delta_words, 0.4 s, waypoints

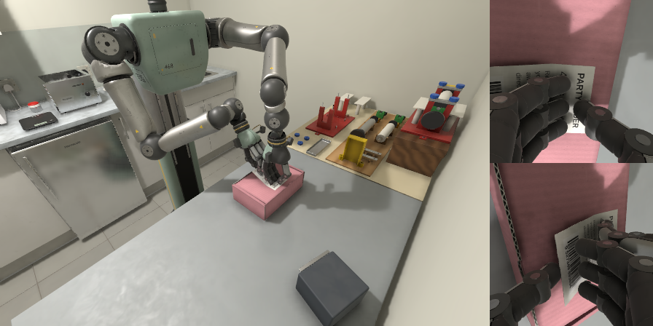R 37 501 658, 40 83 -40, 58 -56 -58, 14, tips 0 -18 145, 23 12 146, 0 14 147, -23 13 147. L 96 520 600, 5 100 -4, 72 -7 -69, 3, tips 0 11 145, 23 -10 146, 0 -10 146, -23 -10 146. Base. Camera 613, -2 59 80, 100 4 0

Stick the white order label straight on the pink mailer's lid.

R left 8 up 4 away 9 tipaway 2 tipleft 2 open 12t500494499i500507500m500505500r500506500 L down 10 away 3 tipaway 0 open 4t500500500i500497502m500497502r500495502 B500500500
